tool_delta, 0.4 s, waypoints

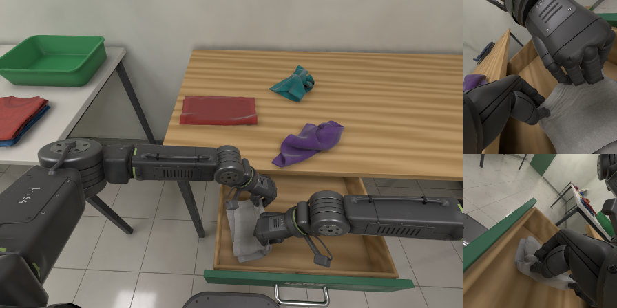R 88 574 162, -2 100 0, -99 -2 10, 4, tips 12 26 105, 18 42 106, 3 43 106, -10 39 102, -23 40 92. L 87 571 265, -1 100 -1, -100 -1 -4, 3, tips 14 -27 104, 19 -44 106, 4 -41 107, -11 -38 102, -23 -40 92. Base. Head 2 52. Camera 1323, 0 79 61, 100 0 0

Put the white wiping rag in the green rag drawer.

R500482518487500500496t507544474i496475486m501485492r501494497l500501500 L500480519490499500497t505458475i495528485m501515491r500500500l500500500 B500500500
